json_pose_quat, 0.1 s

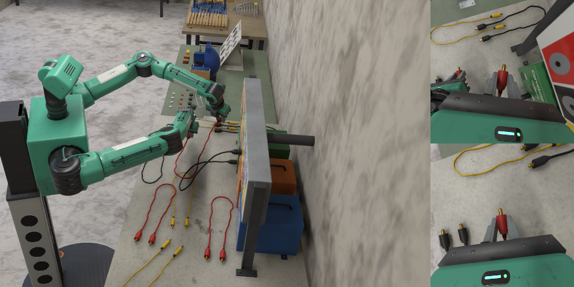R 651 288 61, 23 44 -87, 89 -46 0, 22. L 779 178 210, 31 32 -89, 68 -74 -3, 22. Base. Camera 176 -1454 1287, 28 77 -58, 95 -29 7
{"right": {"position": [0.651, 0.288, 0.061], "rotation": [0.132, -0.826, -0.501, -0.221], "gripper": 0.022}, "left": {"position": [0.779, 0.178, 0.210], "rotation": [0.098, -0.908, -0.350, -0.208], "gripper": 0.022}, "base": [0.000, 0.000, 0.000]}

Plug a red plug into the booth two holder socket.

{"right": {"position": [0.644, 0.275, 0.113], "rotation": [0.131, -0.841, -0.473, -0.228], "gripper": 0.000}, "left": {"position": [0.799, 0.195, 0.214], "rotation": [0.078, -0.923, -0.319, -0.201], "gripper": 0.000}}
